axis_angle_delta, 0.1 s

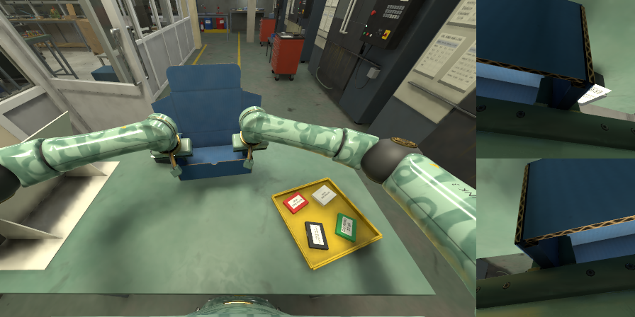R 577 -32 130, 45 5 -89, -12 99 0, 10. L 546 206 128, 45 5 -89, -13 99 -1, 9. Base. Head 0 46. Camera 139 1 549, 69 0 -72, 0 -100 0

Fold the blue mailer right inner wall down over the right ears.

right position: -0.2 -0.8 -0.8; rotation: -0.10 0.06 -0.99 0.7; gripper: 0.9
left position: 0.0 -0.8 -0.7; rotation: 0.03 -0.08 -1.00 0.8; gripper: 0.8
base: 0.0 0.0 0.0
head: 0.1 0.0
